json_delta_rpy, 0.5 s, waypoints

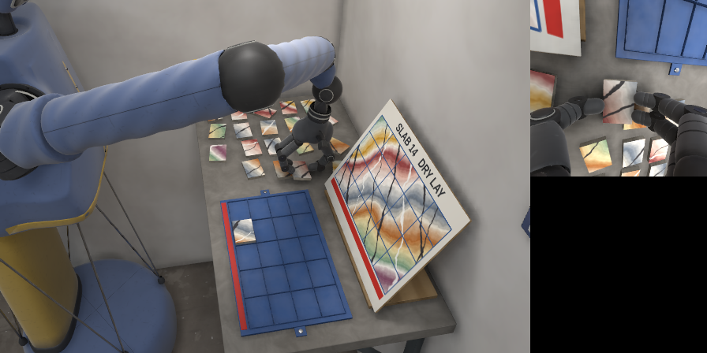R 732 -53 861, -23 -2 -97, -97 -9 24, 41, tips 0 -33 159, 15 31 160, -15 31 160. Base. Camera 539 -1137 1810, 6 74 -66, 100 -10 -1

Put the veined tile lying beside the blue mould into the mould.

{"arm": {"position": {"x": -56.1, "y": -42.9, "z": 32.0}, "rotation": {"roll": 0.6, "pitch": -2.9, "yaw": 0.0}, "grip": 0.17, "thumb": {"thumb_x": 0.0, "thumb_y": 8.2, "thumb_z": -3.2}, "index": {"index_x": 0.0, "index_y": -6.1, "index_z": -1.9}, "middle": {"middle_x": 0.0, "middle_y": -6.0, "middle_z": -1.9}}, "base": {"forward": 0.0, "left": -0.1, "turn_left": 0.0}}
